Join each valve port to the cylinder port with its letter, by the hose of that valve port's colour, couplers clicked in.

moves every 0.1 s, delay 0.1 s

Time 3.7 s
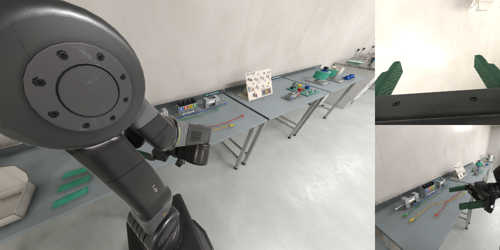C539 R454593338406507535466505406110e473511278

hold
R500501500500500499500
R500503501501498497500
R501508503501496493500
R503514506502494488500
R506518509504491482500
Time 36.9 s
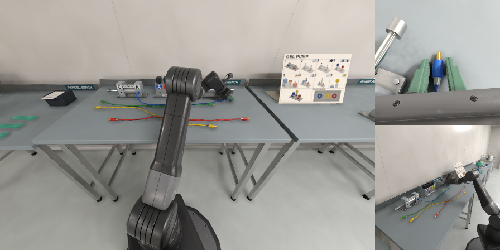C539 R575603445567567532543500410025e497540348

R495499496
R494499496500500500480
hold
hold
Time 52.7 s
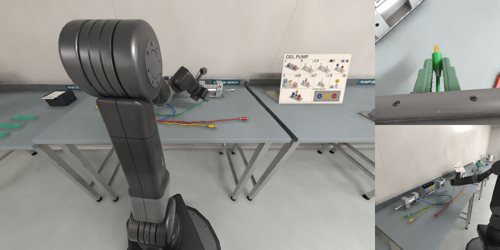C539 R526586411550568553572500431014e476513298

R498500513500480500500
R498501513500480500500
R497503514499480500500
R497505516499480500500
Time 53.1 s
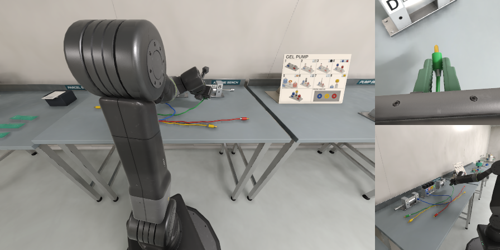C539 R526586417533568565589500455014e477513299

R497508519500480500500
R497511522500481500500
R497512523500482500500
R498513522500485500500
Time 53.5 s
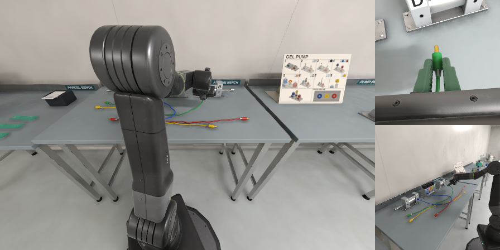C539 R525590426513568572598500482014e480515306

R498510516500489500500
R498507510500493500500
hold
R499500500
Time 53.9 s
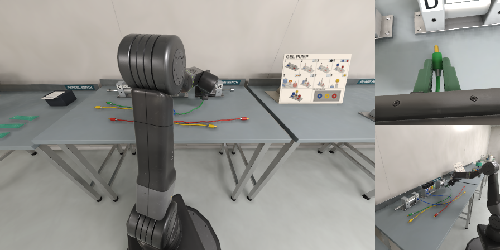C539 R524594433501568573600500499014e484518314

hold
hold
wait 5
R500499506
R500498513
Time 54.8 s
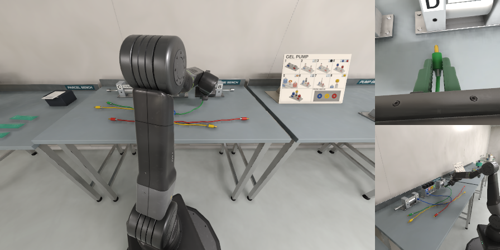C539 R524595433500568573600500499014e484518314

R500499519500499500500
R500499520
R500499516
R499498511
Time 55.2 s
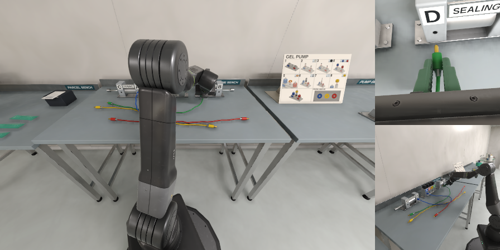C539 R524595441500568573600501500014e486520320

R499498508
R500499508
R500499509
R499500510
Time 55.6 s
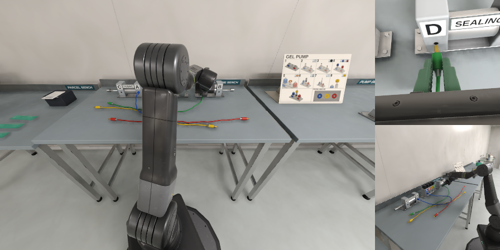C539 R524594446500568573600500500014e486522324

R499500511
R499500513
R500500515
R500501516
